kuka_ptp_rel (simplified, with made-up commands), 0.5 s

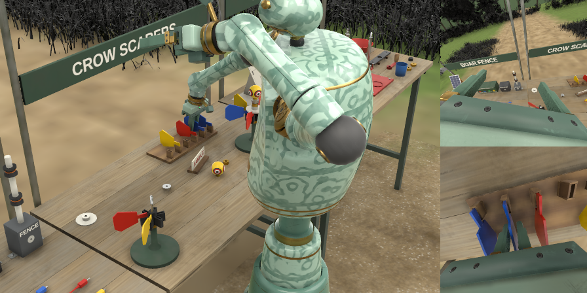R joints 32 64 -61 48 103 -52 27, 355 -650 42, 13 -9 -99, 58 81 1, 15. L joints 34 110 21 130 -80 55 -14, 348 257 736, 84 -45 -32, -55 -73 -42, 110. Torso joints 468. Base. Camera 197 1505 1221, 2 -86 -51, -100 -2 0

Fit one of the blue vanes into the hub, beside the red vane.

R: PTP_REL {A1 0.04, A2 -0.21, A3 0.17, A4 -0.56, A5 0.31, A6 -0.14, A7 -0.56}
R: GRIP(0.0)
